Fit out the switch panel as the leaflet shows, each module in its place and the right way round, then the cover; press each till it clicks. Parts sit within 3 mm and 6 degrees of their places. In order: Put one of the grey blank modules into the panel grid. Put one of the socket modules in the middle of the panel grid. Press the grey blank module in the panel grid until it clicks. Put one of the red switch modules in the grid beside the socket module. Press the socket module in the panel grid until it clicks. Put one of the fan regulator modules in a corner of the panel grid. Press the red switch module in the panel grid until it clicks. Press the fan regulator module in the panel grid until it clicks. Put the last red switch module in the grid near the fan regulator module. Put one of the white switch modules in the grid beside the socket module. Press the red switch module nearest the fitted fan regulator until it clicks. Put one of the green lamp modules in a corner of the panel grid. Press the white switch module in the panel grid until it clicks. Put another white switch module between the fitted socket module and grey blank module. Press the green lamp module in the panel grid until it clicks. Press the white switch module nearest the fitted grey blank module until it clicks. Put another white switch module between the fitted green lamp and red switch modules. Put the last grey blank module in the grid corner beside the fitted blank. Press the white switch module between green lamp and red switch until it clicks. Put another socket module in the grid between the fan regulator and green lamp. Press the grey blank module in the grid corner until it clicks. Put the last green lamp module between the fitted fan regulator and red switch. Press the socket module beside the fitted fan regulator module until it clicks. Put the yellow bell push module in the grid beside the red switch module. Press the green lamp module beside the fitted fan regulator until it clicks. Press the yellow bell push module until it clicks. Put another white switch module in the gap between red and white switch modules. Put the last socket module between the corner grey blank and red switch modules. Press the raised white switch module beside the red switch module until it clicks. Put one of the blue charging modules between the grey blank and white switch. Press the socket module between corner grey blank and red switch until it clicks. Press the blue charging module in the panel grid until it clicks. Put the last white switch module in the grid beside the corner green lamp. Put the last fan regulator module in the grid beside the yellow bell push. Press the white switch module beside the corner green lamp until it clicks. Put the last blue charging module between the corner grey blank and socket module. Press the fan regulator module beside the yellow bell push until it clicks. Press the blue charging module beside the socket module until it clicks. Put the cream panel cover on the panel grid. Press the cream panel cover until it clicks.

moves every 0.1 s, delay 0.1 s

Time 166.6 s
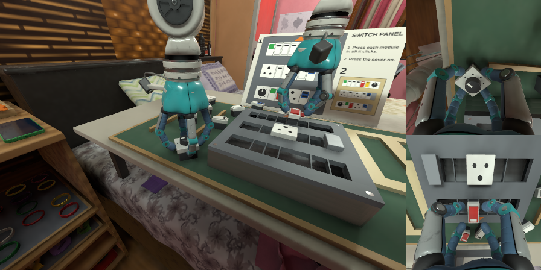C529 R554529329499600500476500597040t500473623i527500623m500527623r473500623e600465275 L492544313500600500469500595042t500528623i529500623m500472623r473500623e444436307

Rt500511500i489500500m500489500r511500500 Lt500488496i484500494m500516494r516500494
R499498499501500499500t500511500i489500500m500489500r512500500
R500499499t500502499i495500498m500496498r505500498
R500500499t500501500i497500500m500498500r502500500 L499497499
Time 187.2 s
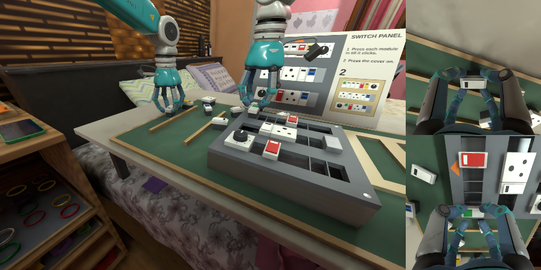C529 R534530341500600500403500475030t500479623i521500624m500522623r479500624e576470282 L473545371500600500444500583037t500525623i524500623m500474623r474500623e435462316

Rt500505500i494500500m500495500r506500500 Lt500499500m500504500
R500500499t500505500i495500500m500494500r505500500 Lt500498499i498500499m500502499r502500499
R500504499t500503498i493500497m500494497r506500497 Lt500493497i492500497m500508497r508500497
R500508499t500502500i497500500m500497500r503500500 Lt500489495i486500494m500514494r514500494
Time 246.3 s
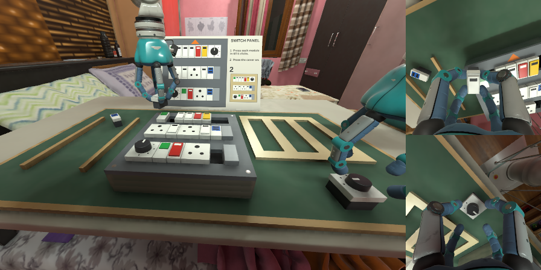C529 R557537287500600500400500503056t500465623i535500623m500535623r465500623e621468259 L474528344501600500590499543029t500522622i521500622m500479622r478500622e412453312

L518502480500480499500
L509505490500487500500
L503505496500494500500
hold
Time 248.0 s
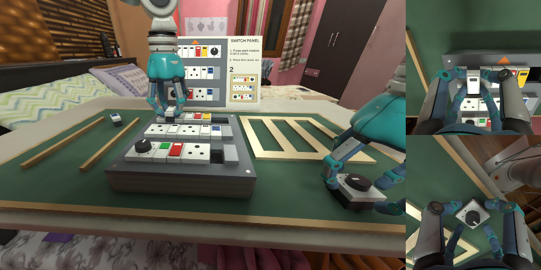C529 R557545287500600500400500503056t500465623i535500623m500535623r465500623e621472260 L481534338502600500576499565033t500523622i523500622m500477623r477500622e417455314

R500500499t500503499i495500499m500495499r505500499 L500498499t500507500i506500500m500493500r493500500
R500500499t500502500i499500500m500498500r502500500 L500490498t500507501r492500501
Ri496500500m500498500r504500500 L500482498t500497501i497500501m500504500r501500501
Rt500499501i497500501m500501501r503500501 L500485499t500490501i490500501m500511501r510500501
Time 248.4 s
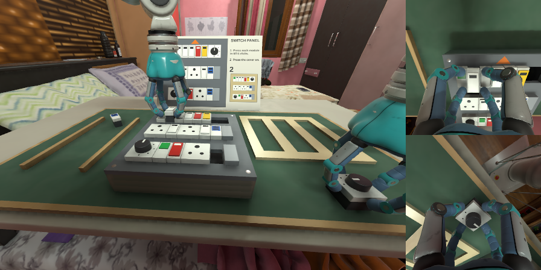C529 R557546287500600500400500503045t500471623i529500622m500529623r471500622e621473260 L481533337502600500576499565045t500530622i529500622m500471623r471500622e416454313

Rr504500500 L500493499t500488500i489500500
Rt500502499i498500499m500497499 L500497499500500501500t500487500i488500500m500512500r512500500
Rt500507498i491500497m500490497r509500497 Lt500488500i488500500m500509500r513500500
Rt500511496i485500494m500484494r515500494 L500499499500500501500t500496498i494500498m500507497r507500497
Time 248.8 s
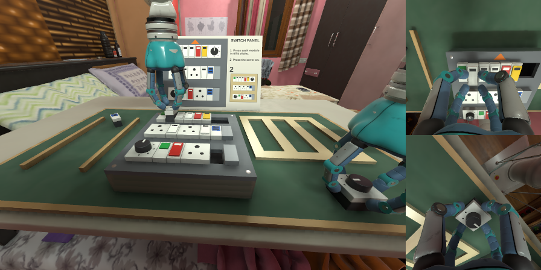C529 R557546287500600500400500503045t500471623i528500623m500529623r473500623e621473260 L481529337501600500576499565023t500518623i519500623m500481624r480500624e416452313

R499498500t500511496i484500494m500484494r517500493 L500501499t500497499i497500499m500504499r504500499
R499494500i484500494 L500504499t500498499i496500498m500504498r504500498
R498488500500501500500r515500494 L500508499t500493498i491500497m500508497r509500497e504501501
R497481502500503500500 L500511499t500501500i501500500m500499500r499500500e504502501
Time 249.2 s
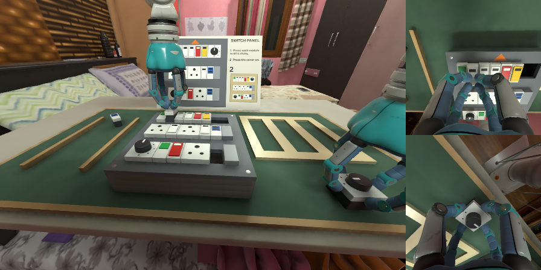C529 R557545287500600500400500503040t500473622i527500623m500527622r474500623e621473260 L481531337500600500576500565010t500511622i512500622m500488622r488500622e417453313

R495475505500505500500 L499514499t500498499i496500498m500504498r504500498e502507502
R487471513500511500500 L498518499500500501500t500495497i491500495m500509495r509500495
R479470522500518500500 L499524499t500493497i488500494m500513494r512500494
R473477528500523500500 L498519499
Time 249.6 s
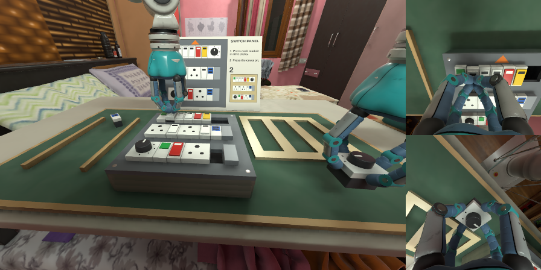C529 R554535290500600500401500512040t500473622i527500623m500527622r474500623e618468262 L481534338500600501576499565001t500507620i507500620m500492620r493500620e418454314

R469486531500527501500e468494524 L498511498i490500495m500510495
R468493534499530501500e465496524 L498499498t500502500i498500498m500503498r502500498
R467497535499531500500 L497486499t500514503i512500502m500489502r488500502
R466497534500532500500 L491484502500497500500t500521503i521500503m500479503r479500503
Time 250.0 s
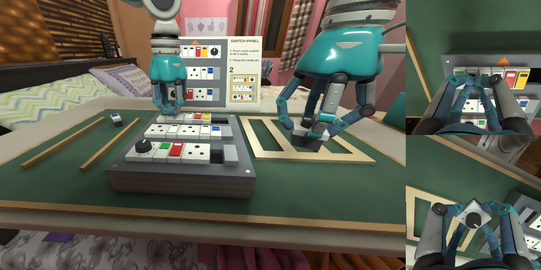C529 R541529303500600499413500550040t500473622i527500623m500527622r474500623e605464272 L481535337500600500576500565001t500507620i507500620m500493620r493500620e418454314

R466497533501532500500 L482491504500493500500t500519503i521500503m500479503r480500503
R462498538501536500500 L467497510500487500500t500511501i514500502r486500502
R458499543500541500500 L453499516500480500500
R460499540500540500500 L445499518500474499500
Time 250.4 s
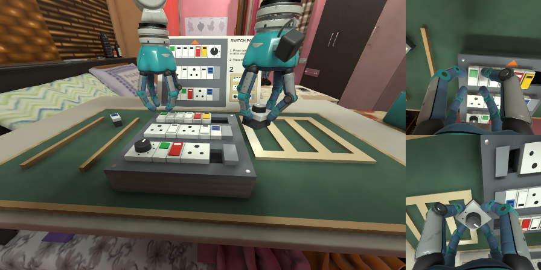C529 R525528320500600499450501586040t500473622i527500623m500527622r474500623e584466280 L473531340499600500568500573041t500528623i527500623m500473623r474500623e411452312

R467499532501536500500 L443498518501471500500m500499500
R480501520501526500500 L444498518501472500500
R492505509501515500500 L446500518500475500500e475500487
R499504503501507500500 L456507514500481500500e484503492
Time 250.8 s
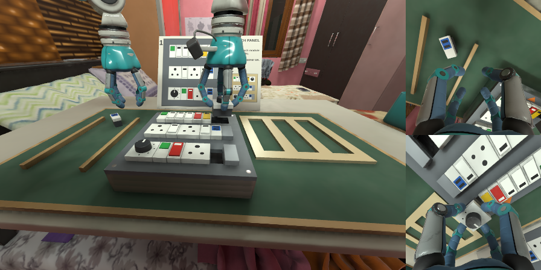C529 R511529334500600498500502600040t500473622i527500623m500527622r474500623e561469283 L448531349500600501533499594045t500529623i529500623m500471623r471500623e396452306

L469513510500488501500
R500499500 L483511505500494500500
L494504502
hold
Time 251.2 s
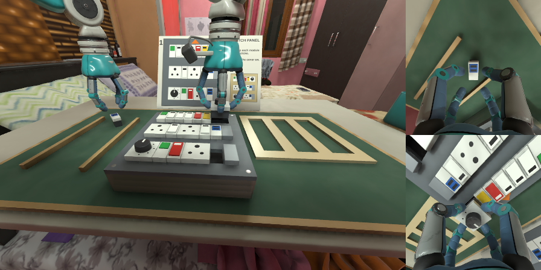C529 R511530335500600499506501600040t500473622i527500623m500527622r474500623e559470283 L434536354500600500512500599045t500529623i529500623m500471623r471500623e390454303

hold
L500499499
R500499499
hold
hold
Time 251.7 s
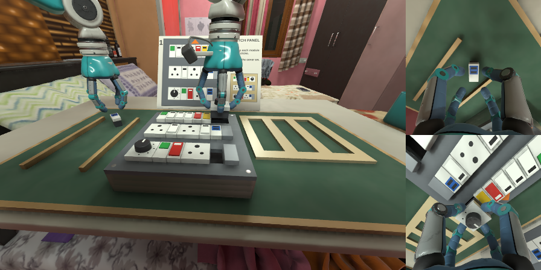C529 R511531335500600499506501600040t500473622i527500623m500527622r474500623e559470283 L433536354500600500512500599045t500529623i529500623m500471623r471500623e390455303

L500498498
hold
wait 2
R501502500 L501502499
R502506500500499500500 L501506499
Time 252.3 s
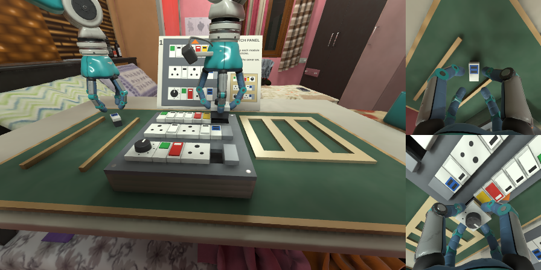C529 R511531335500600499506501600040t500473622i527500623m500527622r474500623e559470283 L434536354500600500512500599045t500529623i529500623m500471623r471500623e390454303

R501507499 L501507499
R500506499t500508498i488500496m500488496r512500496 L501507500
R499504499t500503499i496500499m500496499r504500499e498500500 L500508499
R500503499t500499500i501500500m500501500r499500500 L500508499
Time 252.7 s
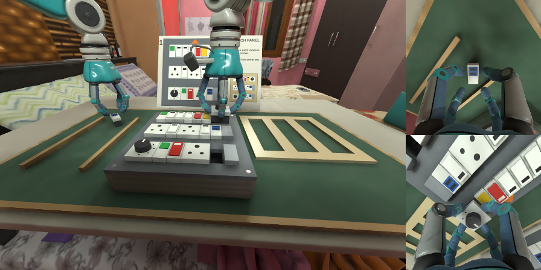C529 R511534335500600499505501600040t500473622i527500623m500527622r474500623e560472283 L434540354500600500512500599045t500529623i529500623m500471623r471500623e391456304

Rt500498500i502500500m500502500r498500500 L500507499
R500500499t500497500i503500500m500503500r497500500 L500506500
Rt500496500i504500500m500504500r496500500 L500505500
R499498499i505500501 L500503499
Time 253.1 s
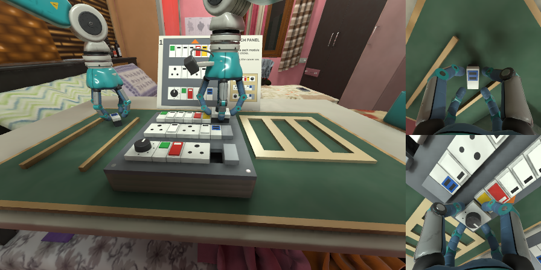C529 R511535335500600499505501600045t500471623i528500622m500529623r471500623e559472283 L434543354500600500512500599045t500529623i529500623m500471623r471500623e391458305

R500491499i506500501 L500501499
R500485499500498500500t500504500i498500501m500496500r504500500 L500501499t500496500i496500500m500504500r504500500
R500487500500487500500t500510500i494500500m500490500r505500500 Lt500495500i495500500m500505500r505500500
R500493500501474500500i490500500m500493500r505500500 Lt500495500i495500500m500505500r505500500
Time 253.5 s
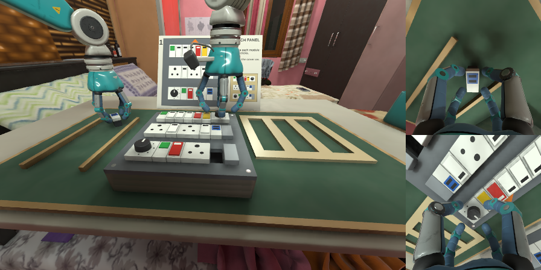C529 R511532335500600499504501600049t500468623i532500623m500531623r469500623e560470283 L434545354500600500512500599044t500528623i528500623m500471623r472500623e392459305

R499497499501466500500t500504500i495500500r505500500 L500499499t500495500i495500500m500505500r505500500
R500499499500462500500t500502500i495500500m500497500r505500500 Lt500496500i495500500m500505500r505500500
R499500499500464500500t500502500i496500499m500496499r504500499e500500499 Lt500496499i494500498m500506498r506500498
R499501500501469500500t500506498i491500497m500490497r508500497 Lt500492496i488500494m500512494r512500494
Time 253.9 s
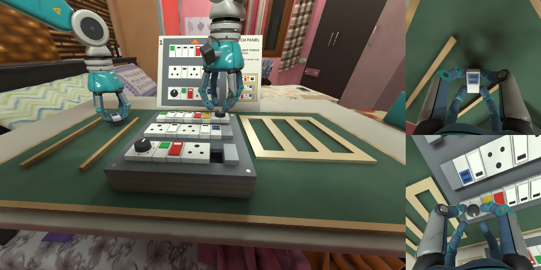C529 R511531336500600499457501590034t500477623i524500623m500524623r475500623e560470283 L434545354500600500512500599034t500523624i524500624m500476624r477500624e392459305

R500504500501482500500t500501499i497500499m500498499r503500499 Lt500489494i483500491m500516492r516500492
R500508499500494500500t500505498i492500497m500493497r508500497 Li485500493
R500510499t500497502i504500502m500504502r498500502 L500496499m500514494r514500494
R500512499i504500502r497500502 L500492499t500491496
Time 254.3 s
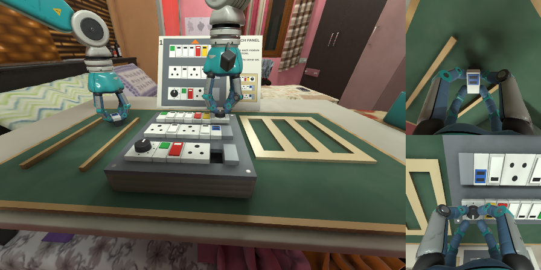C529 R511533336500600500433500574024t500480621i518500621m500518621r481500621e560472283 L434545354500600500512500599030t500521622i521500622m500478622r479500622e392459305

R500514499i506500502r495500502 L502486498
R500516499 L503482497
R500517499m500503501 L507480495500501501500
Rt500497502i505500502r496500502 L511478493500502501500
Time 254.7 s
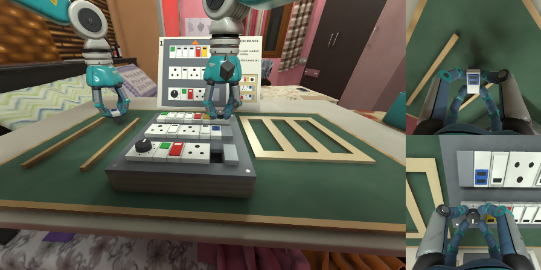C529 R511536336500600500433500574027t500480622i520500622m500520622r480500622e559474283 L435540354500600500512500599030t500521622i521500622m500478622r479500622e391457305

R500517499 L516476490500503500500
R500514499t500491502i511500502m500510502r489500502 L519476486499504500500
R500500499t500481502i521500502m500519502r480500502 L523483483499505500500e506486499
R501486499t500479502i524500502m500522502r477500502 L526491482500506500500
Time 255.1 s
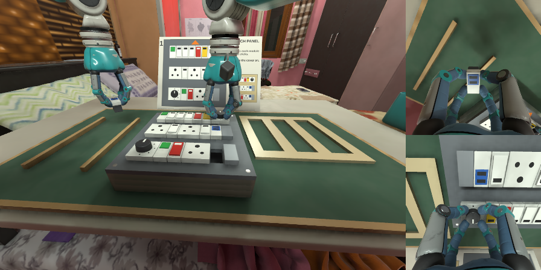C529 R511536336500600500433500574027t500479622i520500621m500520622r480500622e559474283 L442530348500600500517500599030t500521622i521500622m500478622r479500622e391451303

R510483500t500483501i521500501m500520501r479500501 L529494480500507500500
R522487499t500498500i503500500m500504500r496500500 L530496476500508499500
R540495501t500505499i495500499m500496499r504500499e537493499 L539498470500512499500
R556498503r507500499e548494496 L548499464500517500500
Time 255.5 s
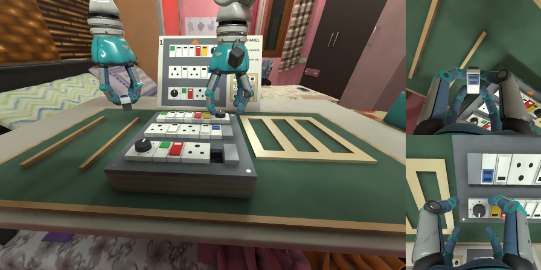C529 R516531336500600500433500574069t500459624i542500624m500541624r458500624e565471283 L454528339500600500527500596030t500521622i521500622m500478622r479500622e396448304

R564498502i495500500e551498493 L551499461500519500500
R563499501t500501500m500498500e548498489 L552499460500520499500
R552501500 L552499460500520499500
R538502500 L551499460501518500500
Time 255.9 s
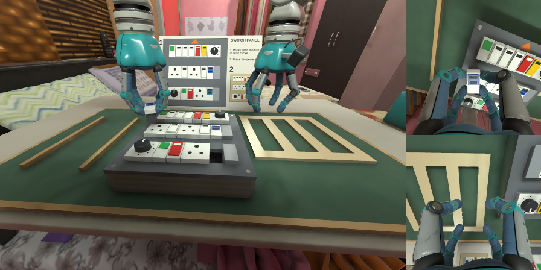C529 R542532337500600500433500574057t500465623i535500623m500536623r464500623e586469280 L476528322501600500553499585030t500521622i521500622m500478622r479500622e410446309

R521503500 L550499461501515500500
R507501500 L549499462500512499500
L540502469500508499500
L530504477500505499500e535502498
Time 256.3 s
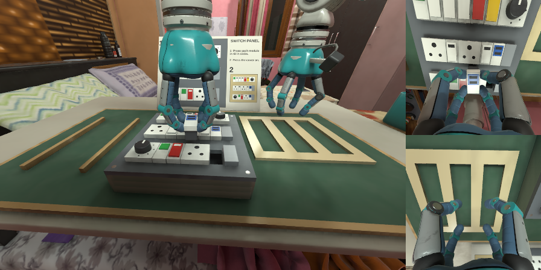C529 R553533337499600500433500574057t500465623i535500623m500535623r465500623e593470278 L498528305501600501572499570030t500521622i521500622m500478622r479500622e431447313

L516503487500503500500
L505501495500501500500
L500500499
hold
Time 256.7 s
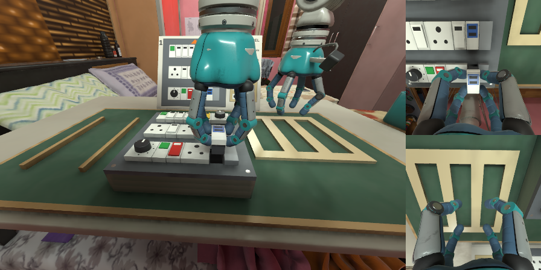C529 R553533337500600500433500574057t500465623i535500623m500535623r465500623e593470278 L507529298501600501575499566030t500521622i521500622m500478622r479500622e441447312

hold
hold
hold
hold
R498501499 L499503498
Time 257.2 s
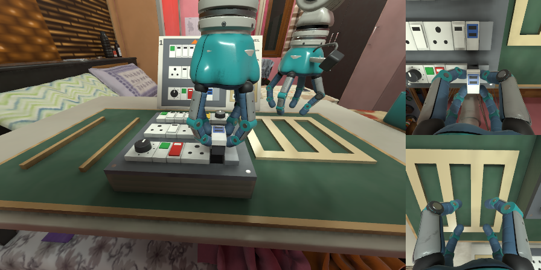C529 R553533337500600500433500574057t500465623i535500623m500535623r465500623e593470278 L507530298501600501575498566030t500521622i521500622m500478622r479500622e441447312

R496505500 L499508497
R495516501 L499509498
R495524501 L499506499t500493497i489501496m500510496r511501496
R496518500 L500504499t500498499i496500499m500504499r504500499
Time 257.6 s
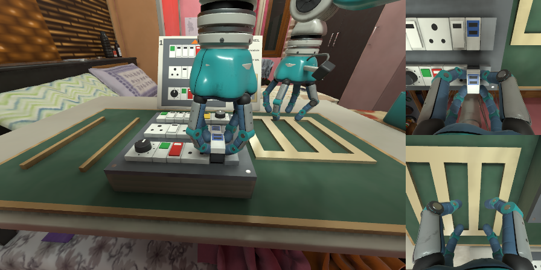C529 R551538337500600499433500574057t500465623i535500623m500535623r465500623e592472278 L506533298501600500575499566030t500521622i521500622m500478622r479500622e442449312

R498506499501501500500 L500503499t500501500i501500500m500499500r499500500
L500502499t500502500i502500500m500498500r498500500
Lt500503500i503500500m500497500r497500500
Lt500504500i504500500m500496500r496500500
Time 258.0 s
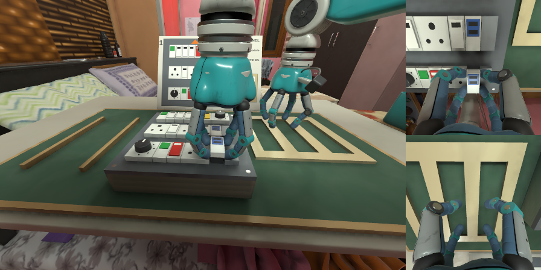C529 R550542337500600500434500575057t500465623i535500623m500535623r465500623e591475279 L506535298501600501575499566034t500523622i524500623m500476622r477500623e442450313

L500497500t500507500i507500500m500493500r493500500
L500490499m500492500r492500500
L500484499t500497501i496500501m500502501r503500501
L500486499t500490501i489500501m500510501r510500501
